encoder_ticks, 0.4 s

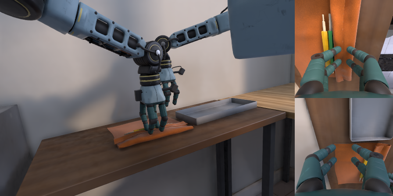R joints 90 21 -103 78 -87 77 66, 523 -74 71, 0 0 -100, -99 16 0, 37, tips 19 -27 131, 19 26 131, -19 27 131, -19 -27 131. L joints 94 28 -115 109 -97 67 -107, 407 71 32, 3 0 -100, -99 16 -3, 11, tips 19 14 131, 19 -14 131, -19 -14 131, -19 14 131. Torso joints 639. Base. Camera -17 326 216, 85 -49 -18, -51 -85 -11
3073,2285,872,2940,1054,2922,2802,37,19,-27,131,19,26,131,-19,27,131,-19,-27,131,3116,2371,743,3289,947,2808,828,11,19,14,131,19,-14,131,-19,-14,131,-19,14,131,639,0,0,2048

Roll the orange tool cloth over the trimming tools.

3072,2284,872,2939,1054,2922,2801,37,19,-28,131,19,27,131,-19,27,131,-19,-27,131,3113,2366,744,3277,950,2807,821,24,19,20,131,19,-21,131,-19,-19,131,-19,19,131,639,0,0,2048
